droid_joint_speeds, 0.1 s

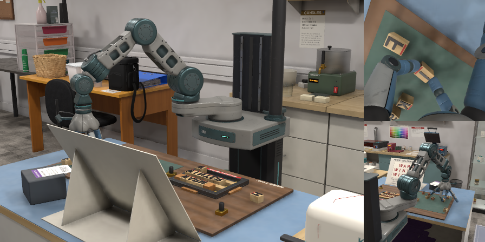R joints 32 -12 35 99 0 46 172, 587 -228 41, 0 0 -100, -98 21 0, 29, tips 0 -24 158, 122 0 140, 0 24 158, -122 0 140. Torso joints 573. Base. Camera 1594 1189 585, -71 -66 -24, -68 73 -1

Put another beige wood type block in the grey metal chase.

[-0.01, 0.01, -0.10, 0.00, 0.00, 0.10, 0.00, 0.91, 0.000, 0.000, 0.000, -0.023, 0.000, 0.020, 0.000, 0.000, 0.000, 0.023, 0.000, 0.020, 0.000, 0.000, 0.000, 0.00]
